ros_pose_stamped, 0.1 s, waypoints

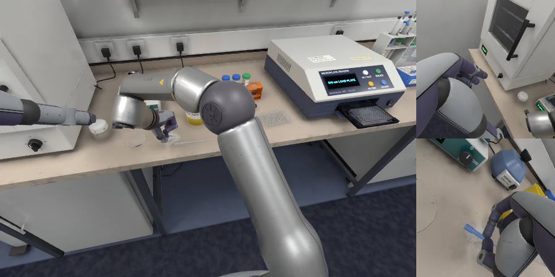R 580 -88 19, -9 -22 -97, 84 -54 5, 0, tips 18 41 113, 23 56 113, 5 31 80, -11 28 70. L 286 100 389, 67 -28 -68, -31 -95 9, 106, tips 17 12 136, 28 -115 137, 6 -116 138, -18 -116 134. Camera 45 -30 546, 65 -26 -72, -37 -93 0
right_pose: {position: {x: 0.5798, y: -0.0885, z: 0.0190}, orientation: {x: 0.872, y: 0.474, z: -0.091, w: 0.076}}
right_gripper: {position: 0.0000}
right_thumb: {thumb_x: 0.0177, thumb_y: 0.0413, thumb_z: 0.1134}
right_index: {index_x: 0.0235, index_y: 0.0556, index_z: 0.1134}
right_middle: {middle_x: 0.0055, middle_y: 0.0313, middle_z: 0.0797}
right_ring: {ring_x: -0.0110, ring_y: 0.0277, ring_z: 0.0704}
left_pose: {position: {x: 0.2864, y: 0.1004, z: 0.3895}, orientation: {x: 0.908, y: -0.129, z: 0.385, w: 0.102}}
left_gripper: {position: 0.1056}
left_thumb: {thumb_x: 0.0165, thumb_y: 0.0121, thumb_z: 0.1358}
left_index: {index_x: 0.0284, index_y: -0.1149, index_z: 0.1373}
left_middle: {middle_x: 0.0055, middle_y: -0.1156, middle_z: 0.1378}
left_ring: {ring_x: -0.0176, ring_y: -0.1160, ring_z: 0.1338}

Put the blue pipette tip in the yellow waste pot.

right_pose: {position: {x: 0.5873, y: -0.1011, z: 0.0366}, orientation: {x: 0.866, y: 0.478, z: -0.114, w: 0.097}}
right_gripper: {position: 0.0001}
right_thumb: {thumb_x: 0.0181, thumb_y: 0.0450, thumb_z: 0.1098}
right_index: {index_x: 0.0235, index_y: 0.0517, index_z: 0.1114}
right_middle: {middle_x: 0.0055, middle_y: 0.0313, middle_z: 0.0795}
right_ring: {ring_x: -0.0110, ring_y: 0.0277, ring_z: 0.0703}
left_pose: {position: {x: 0.2864, y: 0.1004, z: 0.3894}, orientation: {x: 0.908, y: -0.129, z: 0.385, w: 0.102}}
